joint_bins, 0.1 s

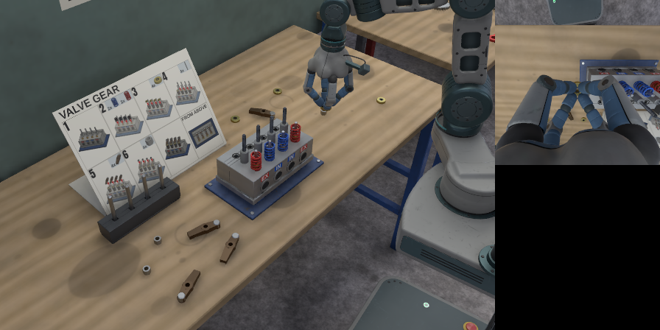R joints 54 -74 4 108 0 68 -18, 469 -26 202, 0 0 -100, 79 61 0, 11, tips 0 -16 155, 15 0 155, 0 14 155, -15 0 156. Torso joints 586. Base. Camera -34 1019 996, 44 -60 -67, -81 -58 -1

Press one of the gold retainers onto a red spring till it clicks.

119 132 134 118 128 132 133 0 128 128 128 128 128 128 128 128 128 128 128 128 128 128 128 128
